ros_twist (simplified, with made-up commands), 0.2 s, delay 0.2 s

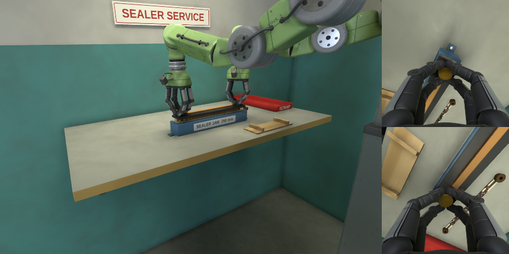R 466 -10 86, 0 0 -100, 79 61 0, 0, tips 19 -7 146, 18 8 146, -18 9 146, -18 -8 146. L 463 270 86, 0 -1 -100, 91 42 0, 0, tips 19 7 146, 18 -8 147, -18 -7 146, -18 9 147. Base. Camera -249 625 288, 83 -46 -32, -50 -87 -4

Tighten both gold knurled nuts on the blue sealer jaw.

right_twist: {linear: {x: 0.000, y: 0.000, z: 0.000}, angular: {x: 0.00, y: 0.01, z: -2.07}}
right_gripper: {position: 0.000}
right_thumb: {thumb_x: 0.000, thumb_y: 0.000, thumb_z: 0.000}
right_index: {index_x: 0.000, index_y: 0.000, index_z: 0.000}
right_middle: {middle_x: 0.000, middle_y: 0.000, middle_z: 0.000}
right_ring: {ring_x: 0.000, ring_y: 0.000, ring_z: 0.000}
left_twist: {linear: {x: 0.000, y: 0.000, z: 0.000}, angular: {x: -0.02, y: 0.02, z: -2.05}}
left_gripper: {position: 0.000}
left_thumb: {thumb_x: 0.000, thumb_y: 0.000, thumb_z: 0.000}
left_index: {index_x: 0.000, index_y: 0.000, index_z: 0.000}
left_middle: {middle_x: 0.000, middle_y: 0.000, middle_z: 0.000}
left_ring: {ring_x: 0.000, ring_y: 0.000, ring_z: 0.000}
cmd_vel: {linear: {x: 0.000, y: 0.000}, angular: {z: 0.00}}
